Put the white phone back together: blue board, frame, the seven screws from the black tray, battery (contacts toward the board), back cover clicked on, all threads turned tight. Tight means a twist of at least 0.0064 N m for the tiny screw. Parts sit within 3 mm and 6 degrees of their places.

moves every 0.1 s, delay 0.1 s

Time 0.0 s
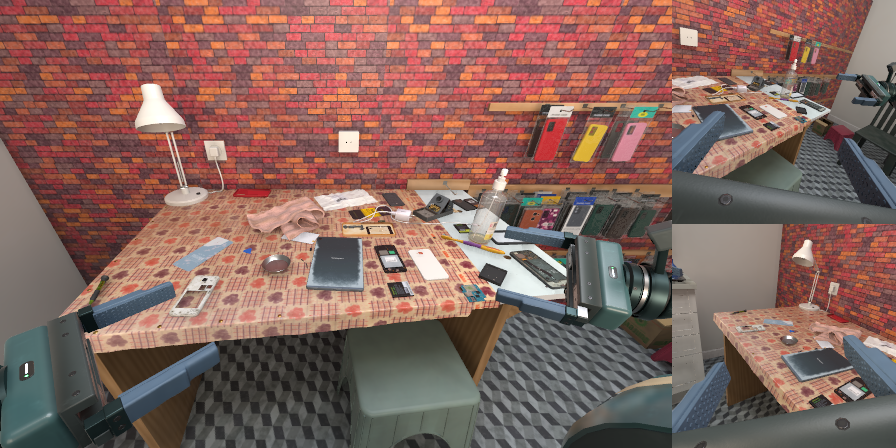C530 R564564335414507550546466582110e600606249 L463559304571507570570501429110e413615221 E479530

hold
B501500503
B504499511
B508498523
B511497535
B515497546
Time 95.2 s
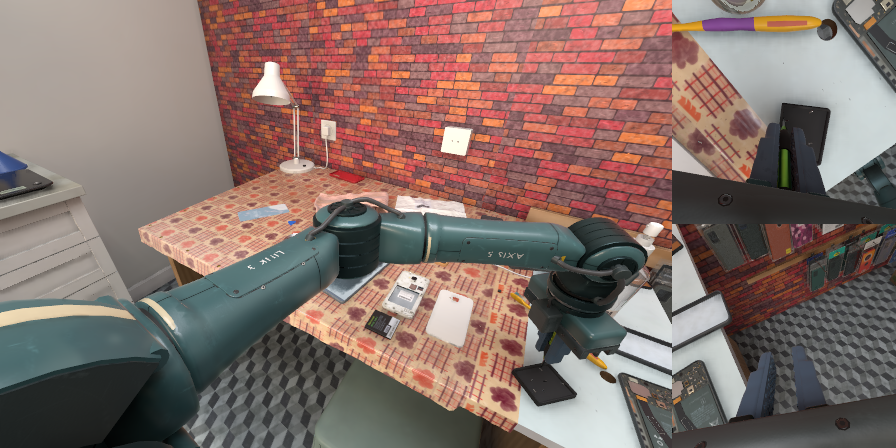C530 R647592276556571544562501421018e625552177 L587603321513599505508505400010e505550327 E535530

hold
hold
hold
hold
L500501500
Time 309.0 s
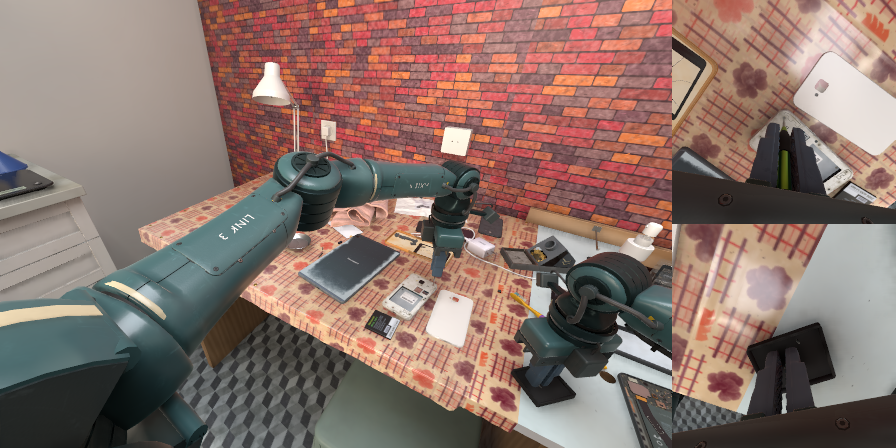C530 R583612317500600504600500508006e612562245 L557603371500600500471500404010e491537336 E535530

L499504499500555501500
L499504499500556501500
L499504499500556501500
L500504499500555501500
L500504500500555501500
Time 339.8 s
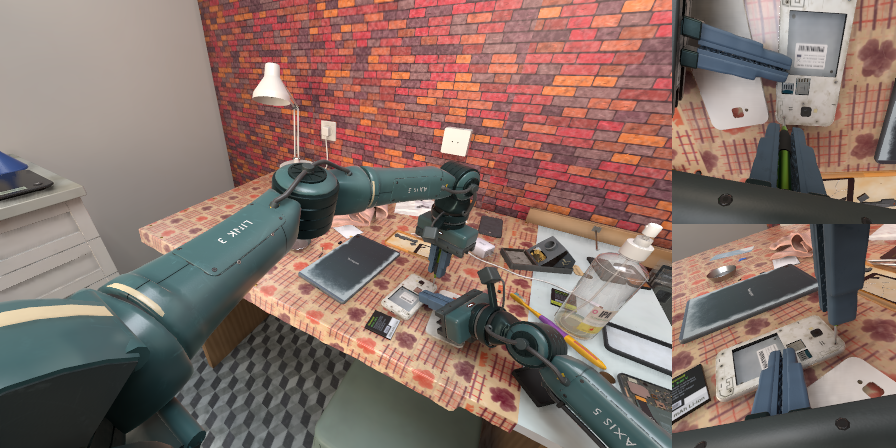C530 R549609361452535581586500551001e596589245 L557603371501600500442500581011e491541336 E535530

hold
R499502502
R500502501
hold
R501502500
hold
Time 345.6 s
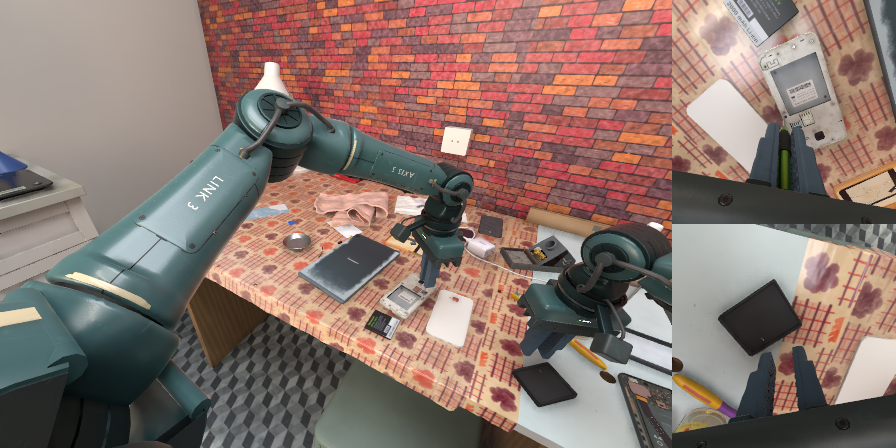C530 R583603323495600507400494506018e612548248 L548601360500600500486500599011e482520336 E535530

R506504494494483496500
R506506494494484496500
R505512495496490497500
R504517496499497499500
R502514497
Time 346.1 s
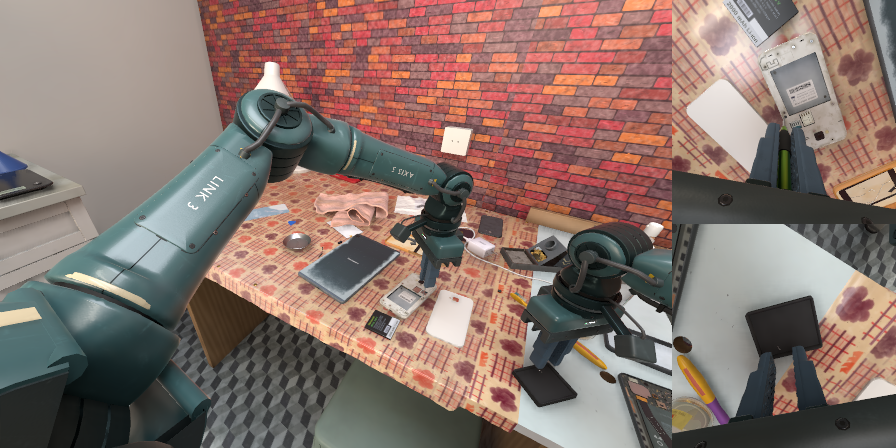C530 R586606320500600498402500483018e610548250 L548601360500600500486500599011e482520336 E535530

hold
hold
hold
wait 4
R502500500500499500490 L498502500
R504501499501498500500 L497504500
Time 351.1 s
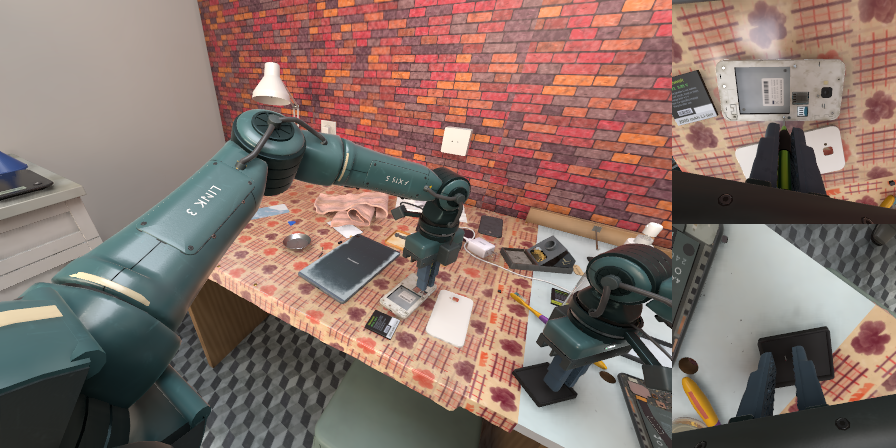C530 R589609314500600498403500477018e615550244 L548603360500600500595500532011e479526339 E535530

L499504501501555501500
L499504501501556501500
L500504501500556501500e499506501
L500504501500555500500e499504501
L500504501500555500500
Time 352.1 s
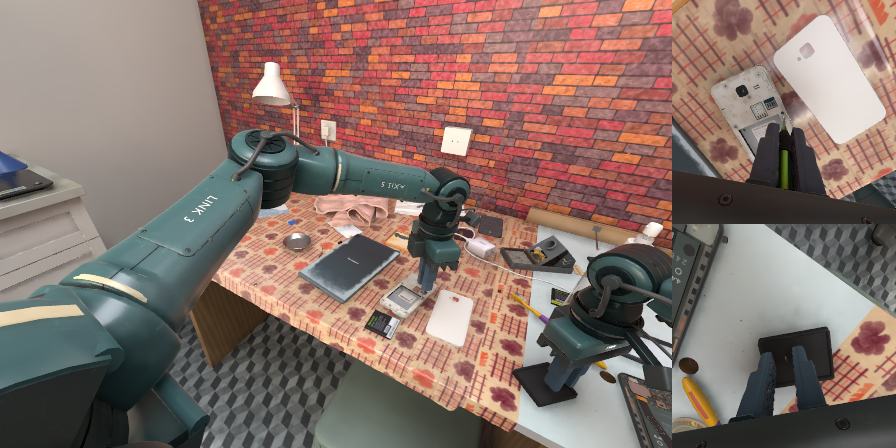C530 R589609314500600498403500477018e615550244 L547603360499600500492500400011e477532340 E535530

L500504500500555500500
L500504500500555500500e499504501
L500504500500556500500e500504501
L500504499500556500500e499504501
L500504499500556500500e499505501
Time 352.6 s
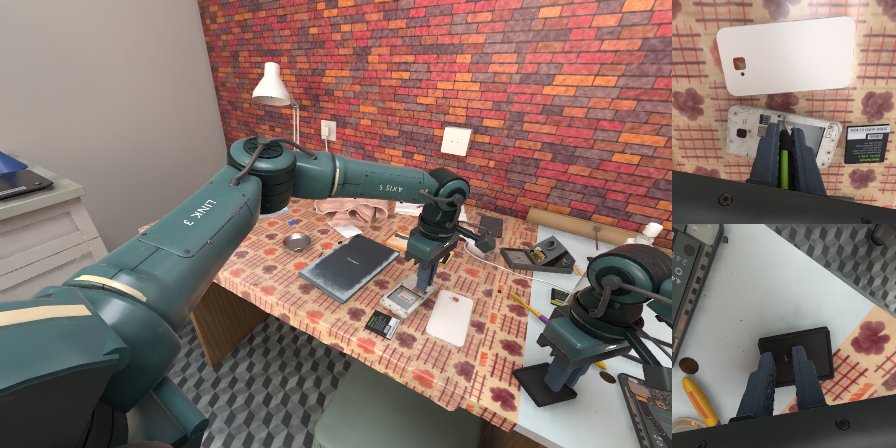C530 R589609314500600498403500477018e615550244 L547603360500600501413500451011e476534341 E535530

L499504499500556501500e499505501
L499504499500556501500e500505501
L499504499499556501500
L499504499499556501500
L499504499500556501500
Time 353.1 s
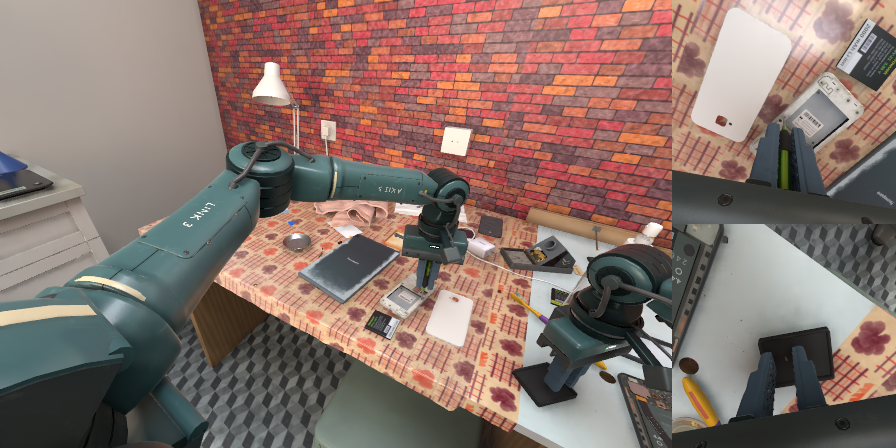C530 R589609314500600498403500477018e615550244 L548603360500600501407500537011e476535341 E535530

L499504499500552501500
L499504500500534501500
hold
L499504500499503501500
hold
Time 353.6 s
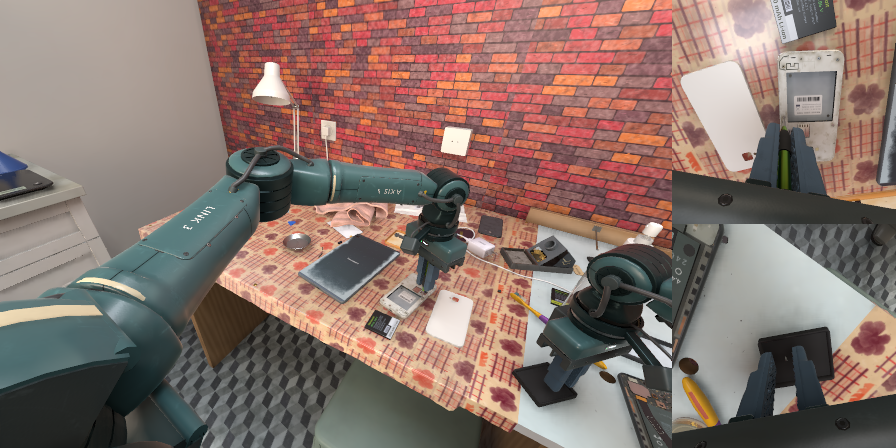C530 R589609314500600498403500477018e615550244 L548603360500600501453500588011e475537341 E535530

hold
hold
R500500501500508500500 L499504499500477500510
R500500501501516500500 L499504500500454500507
R500500501501520499500 L499504500499443500500e500495499
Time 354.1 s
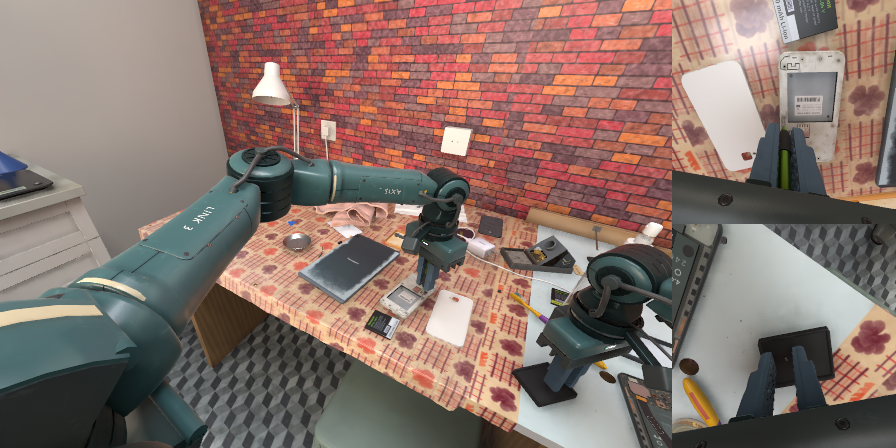C530 R589609314500600498401500484018e615550244 L548603360501600501436500577011e475537341 E535530

R500501501500520499500 L499504500499442500500
R499500501500519500500 L499504499499442500500
R499500501501519500500 L499504499499442500500
R500500501501520500500 L499504500499442500500
R500501501500520500500 L499504500499442500500
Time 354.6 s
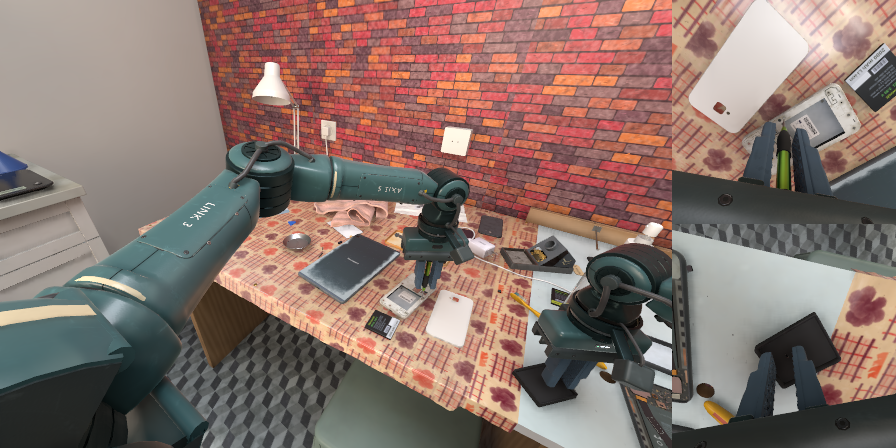C530 R589609314501600499402501519018e615550244 L548603360500600501401500485018e476535341 E535530

R500501502500520500500 L499504500499442500500e502495499
R499500502500519500500 L500504500499442500500
R500500501501519500500 L500504500499442500500
R500501501501520500500 L499504500499442500500
R500501501500520500500 L499504500500442500500
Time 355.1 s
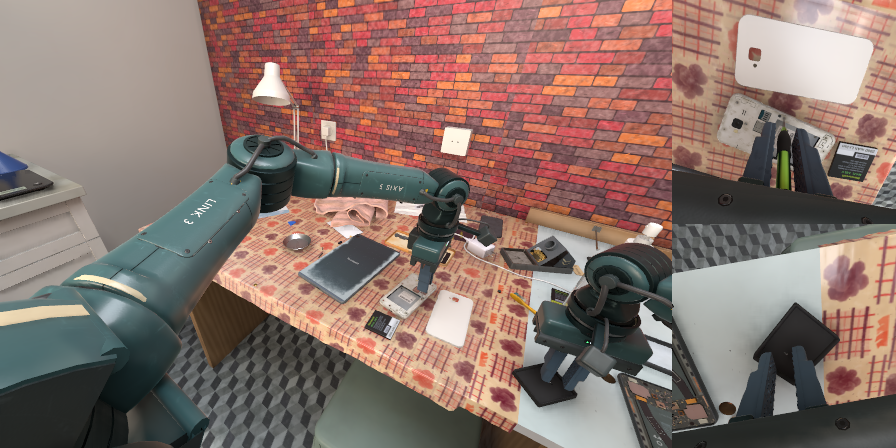C530 R588609315500600500413500549018e614550244 L548603360500600500452500412018e477533341 E535530

R499500501500519500500 L500504500500442500500
R499500501500519500500 L500504500499441500500e503494498
R500500501500520500500 L500504500499441500500
R500501501500520500500 L499504500499442500500
R500501501501519500500 L499504500500443500500
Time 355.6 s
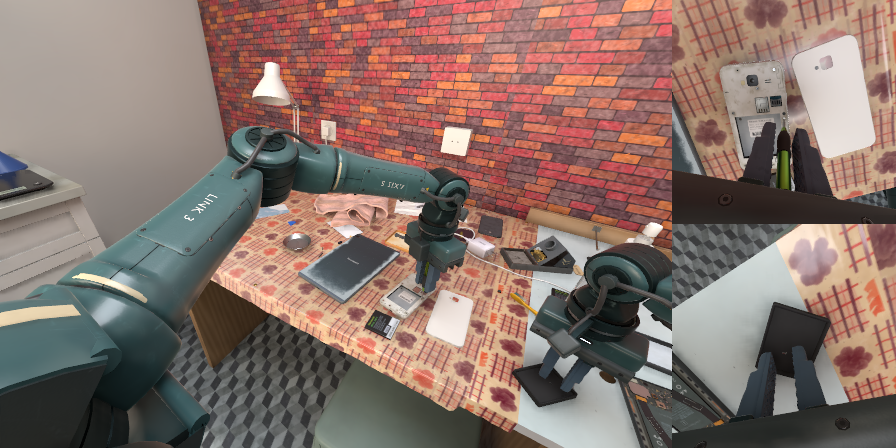C530 R588609315500600500439500579018e614551245 L548603360500600500560500420018e478530340 E535530

R500500501501519500500e501496499 L499504500500442500500
R500500501500520501500 L500504500499442500500
R500500502500520501500 L500504500499442500500
R499500502500519500500 L500504500499442500500
R500500501501519500500 L499504500499442500500e504492497
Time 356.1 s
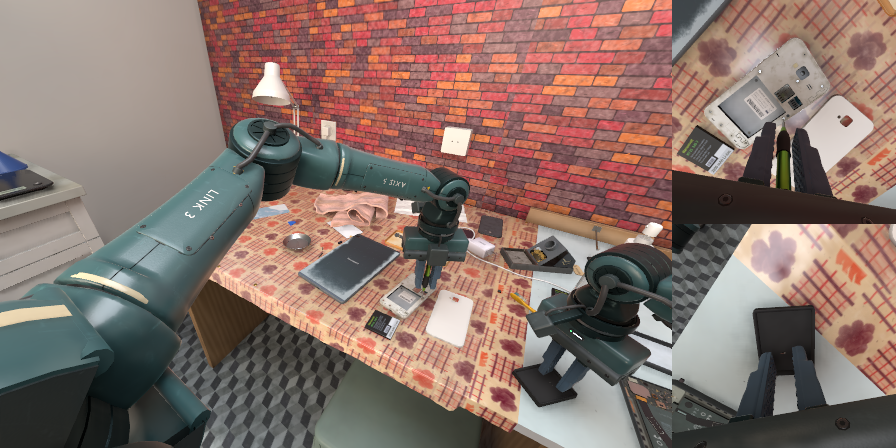C530 R588609316499600501467499595018e614550245 L548603360500600500600500500018e478528339 E535530

R500500501501520500500 L499504500500442500500
R500501501500520500500 L500504500500442500500
R499501501500519500500 L500504500499442500500
R500500501500519501500 L499504500499442500500
R500500501500520501500 L499504500499449500482
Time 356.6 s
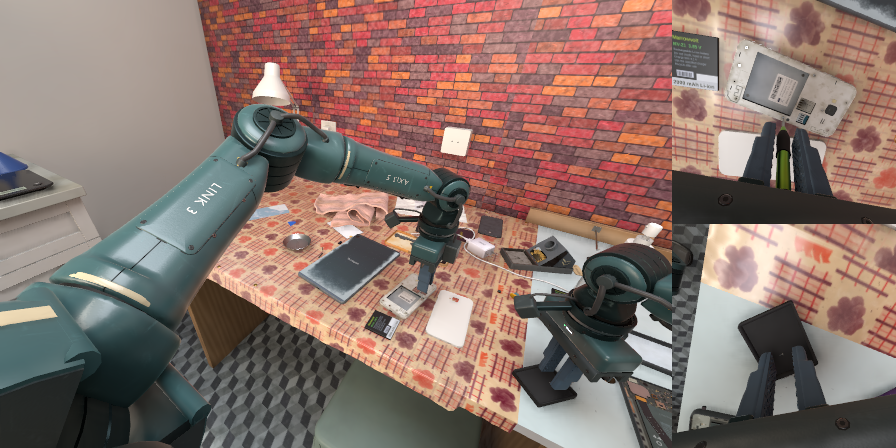C530 R588609316500600501502499600018e614551245 L548603360500600500552500585018e480524337 E535530

R500501501500520500500 L500504500500488500500
R499501502500519500500 L499504500500530500500
R500500502501519500500 L499504500500553500500
R500500501501520501500 L499504500500558501500
R500500501500520501500 L499504500501559501500
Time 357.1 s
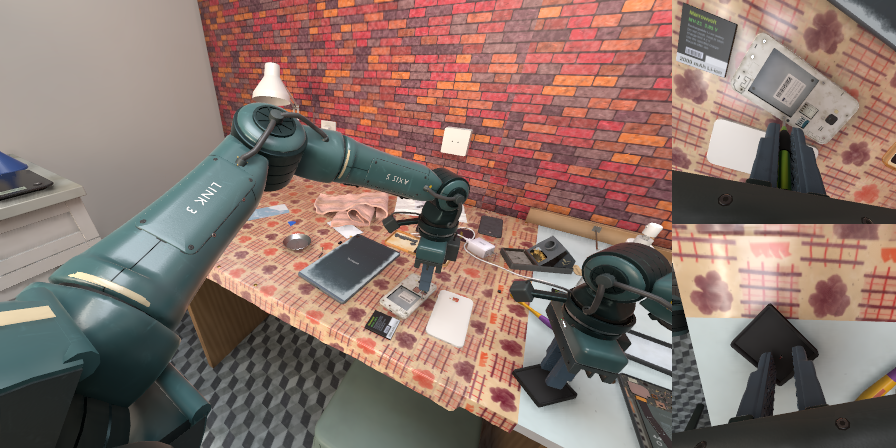C530 R588609317500600502540498591018e614551245 L548603360500600500560500580010e480525338 E535530

R500501501500519501500 L499504501501559501500e498506502
R499500501500519500500 L499504501500559500500e498506502
R500500501500520500500 L499504501500559501500
R500500502500520501500 L499504500501559501500
R500500501500519501500 L500504500501559500500
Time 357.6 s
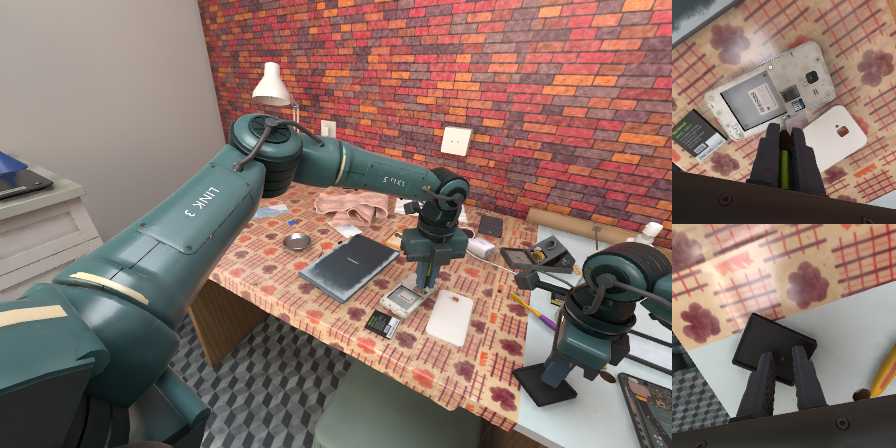C530 R588609317499600503567499574018e614551245 L547603360500600500600500498010e479527339 E535530

R500501501500519501500 L500504501500559500500
R500500501500520500500 L499504501500559501500
R500501501500520500500 L499504501500559501500
R499500501500518500500 L499504500500559500500
R499500501500511501500 L500504500500559500500e498504501
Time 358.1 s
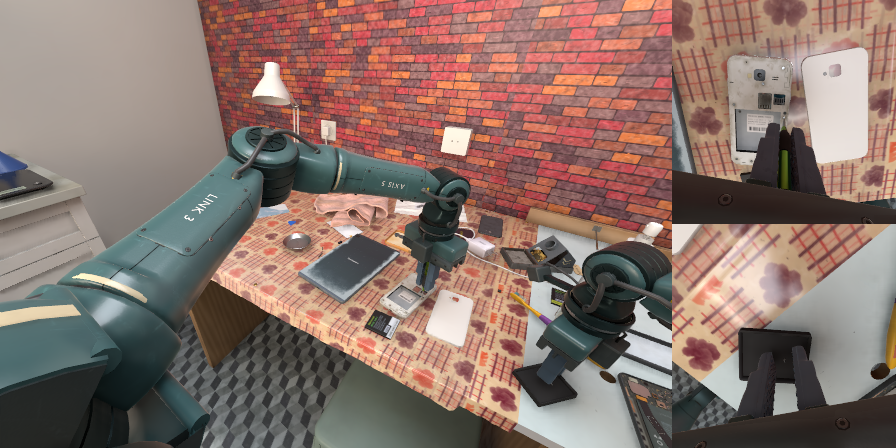C530 R587609318499600503589499545018e614552245 L547603360499600500548500412010e477531340 E535530

R500500501 L500504500500559500500
R501501500500501500500 L500504500501559501500
L500504500500559500500
R500500500 L499504500500559500500
L499504500500559500500
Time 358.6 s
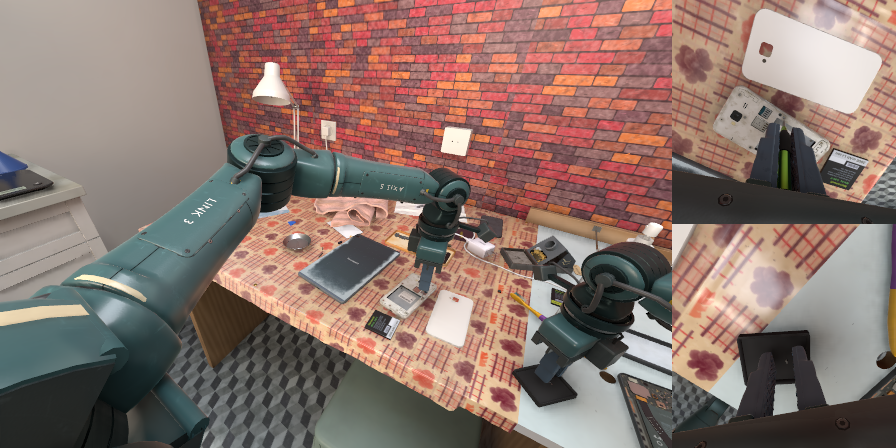C530 R587609318499600503593500536018e614552245 L547603360500600500449500414010e477533341 E535530

L500504500500559501500
L500504500500559501500e501503500
L500504500500559501500
L499504500500559500500
L499504500500559501500
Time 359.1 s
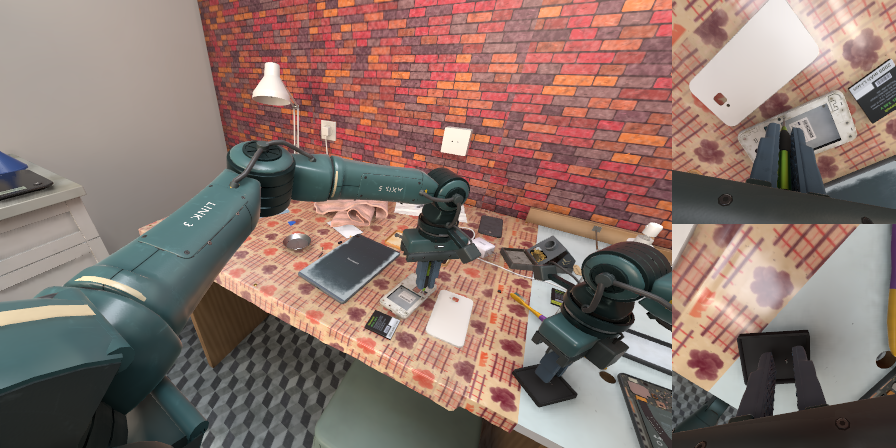C530 R587609318499600503593500536018e614552245 L548603360500600500401500512010e476536341 E535530

L499504500500559501500
L499504499500559501500
L499504500500555501500
L499504500500536501500
hold
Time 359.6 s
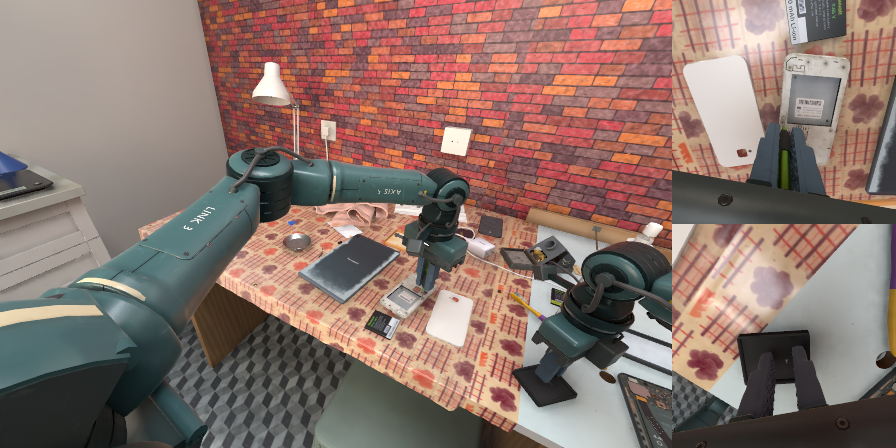C530 R587609318499600503593500536018e614552245 L548603360500600500456500590010e476538341 E535530

L499504500500503500500
hold
hold
hold
hold
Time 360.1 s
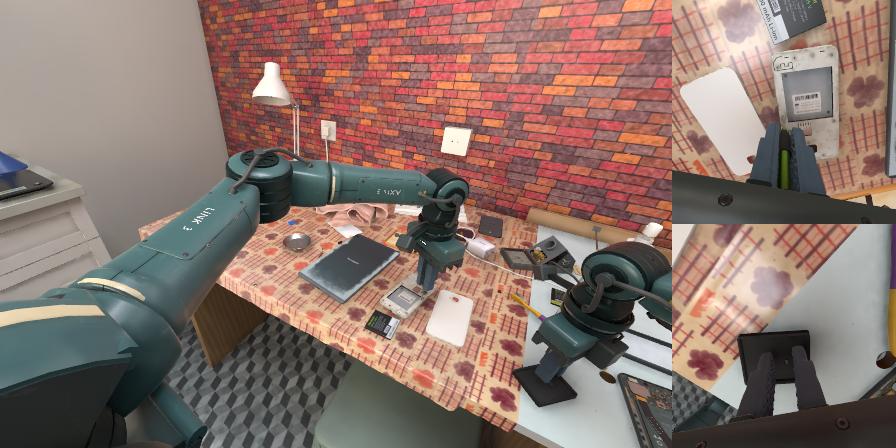C530 R587609318499600503593500536018e614552245 L548603360501600500461500592010e475538342 E535530

R500503501500501500497 L499504500499477501510e502497499
R501505501500502500500 L499504500499454501507e502497499
R501505500 L500504500499443500500e500496499
R500503500500501500497 L499504500500441500500
R500504500 L499504500500441500500
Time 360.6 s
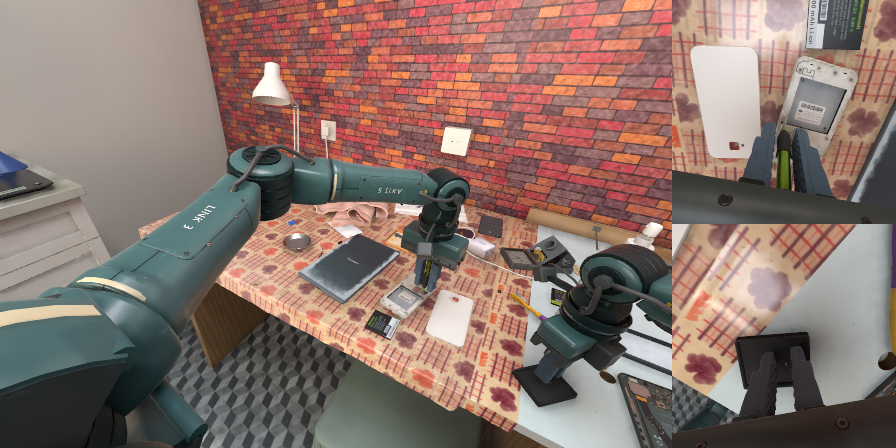C530 R588610318499600503594500534015e613553245 L548603360500600500421500562017e476536341 E535530

R500505500500500500497 L500504500499441500500
R500505500 L500504500499441500500
R500505500 L499504500499441500500
L499504500500441500500
L499504500500441500500e501495499
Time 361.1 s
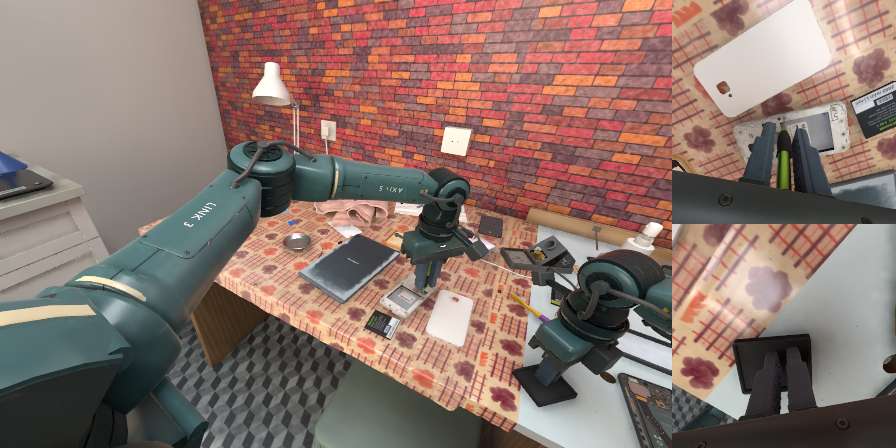C530 R587612318499600503594500534008e613554245 L548603360500600500407500462017e476535341 E535530

L500504500499441500500e502493498
R500502501500500500503 L500504500499441500500
R500502501500500500503 L499504500499441500500
R500502500500500500503 L499504500500441500500
R500502500500500500503 L499504500500441500500
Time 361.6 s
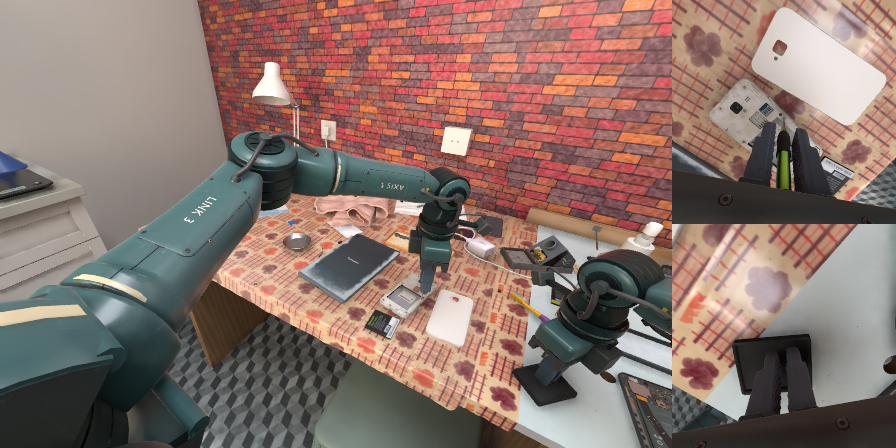C530 R588612318499600503594500534008e613554245 L548603360500600500486500401017e477532340 E535530

R500502500500500500503 L500504500499441500500
R500502500500500500497 L500504500499441500500
L500504500500441500500
L500504500500442500500e503493498
L500504500499441500500e502492497
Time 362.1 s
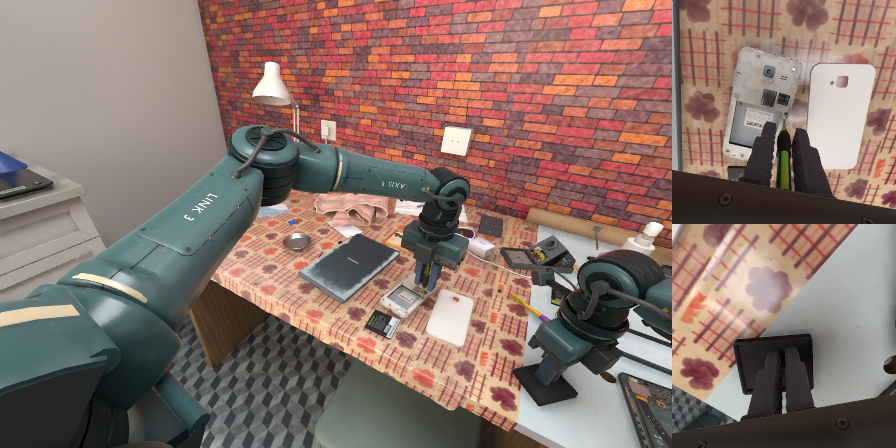C530 R587612318499600504594500534006e613554245 L548603360500600500579500439017e478530340 E535530

L500504501499441499500
L499504500499441500500
L499504500499441500500
L500504500500441500500
L500504500499441500500
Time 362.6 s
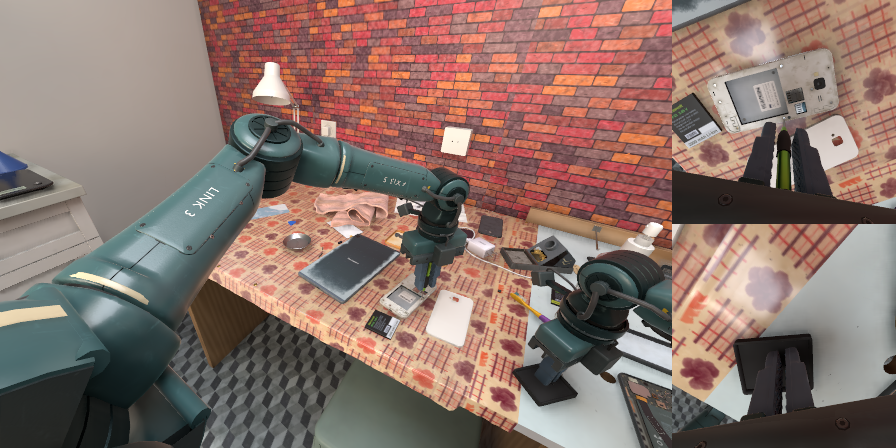C530 R587612318499600504594500534006e613554245 L547603360500600500593500537017e479526339 E535530

L500504500499441500500e505492496
L500503500499441500500
L500503500499449500482
L500504500500488500500
L499504500500530501500
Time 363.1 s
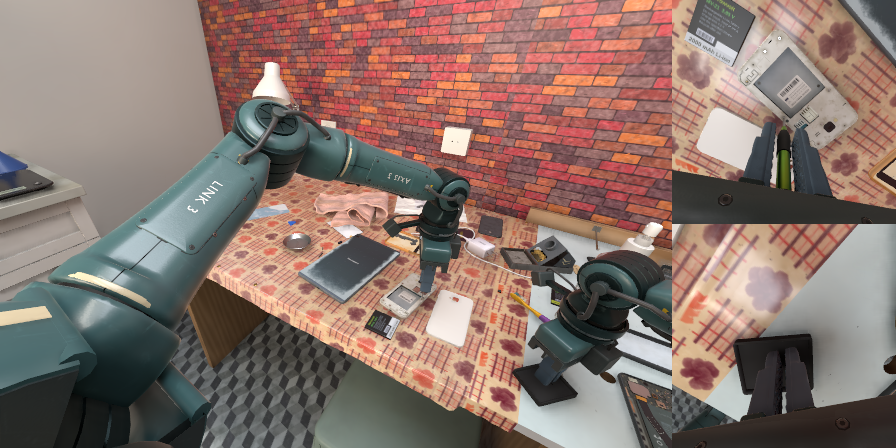C530 R587612318499600504594500534006e613554245 L548603360500600500518500598017e481522337 E535530

L499504500500553501500
L499504501500558501500
L499504500500559500500
L499504501500559500500
L499504501501559501500
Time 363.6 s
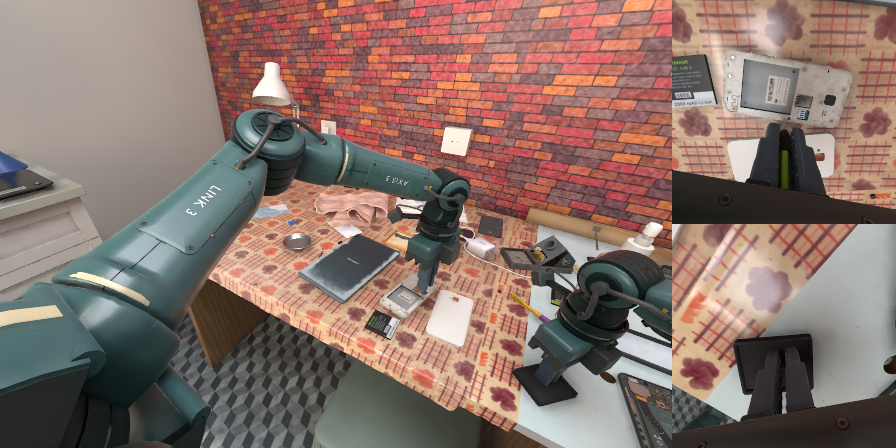C530 R587612318499600504594500534006e613554245 L548603360500600500588500548010e479527339 E535530

L499504501501559501500e499504501
L499504501501559500500
L499504501500559500500
L500504501501559501500
L500504501501559501500
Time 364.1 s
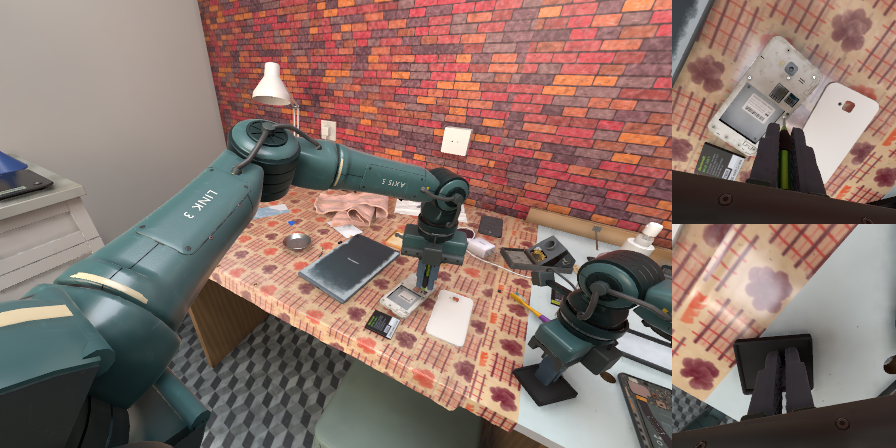C530 R587612318499600504594500534006e613554245 L547603360500600500590500457010e478529340 E535530

L500504501500559500500
L500504501500559500500
L500504500500558500500
L500504500500559500500
L500504500500559500500e499504501
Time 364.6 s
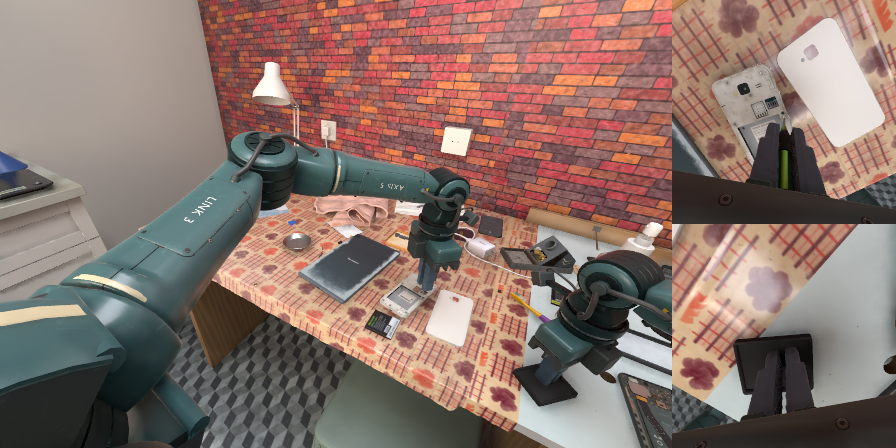C530 R587612318499600504594500534006e613554245 L547603360500600500508500400010e477532340 E535530

L500504500500559500500e500504501
L500504500500559500500e500504501
L500504500500559500500
L500504500500559501500
L500504499500559501500
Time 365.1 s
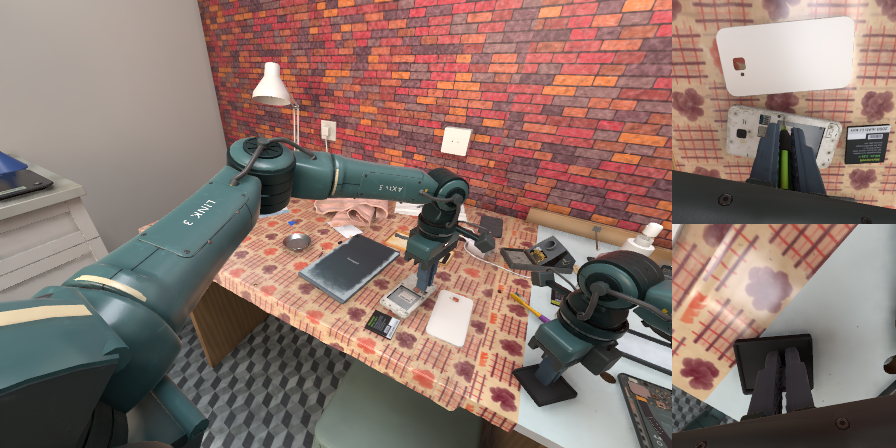C530 R587612318499600504594500534006e613554245 L547603360500600500417500444010e476534341 E535530

L499504499500559501500
L499504499500559500500
L499504500500559501500
L499504500500559501500
L499504500500559501500e500501500
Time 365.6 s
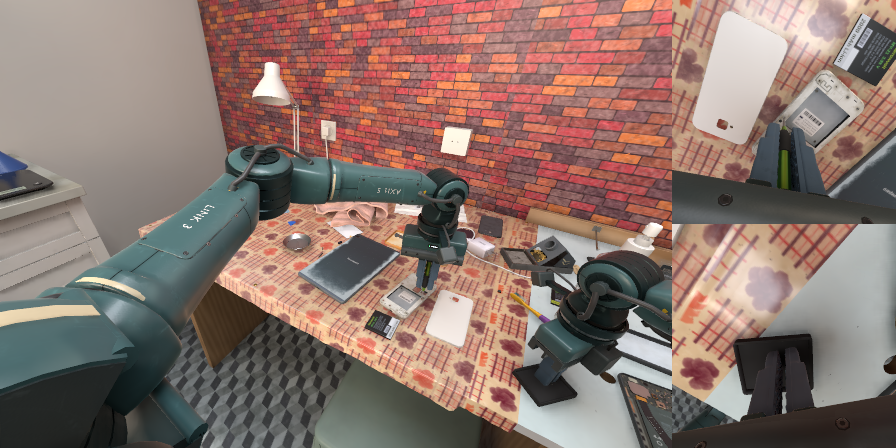C530 R587612318499600504594500534006e613554245 L548603360500600501415500553010e475537341 E535530

L499504499500555501500
L499504499500536501500
hold
L499504500499503501500
hold
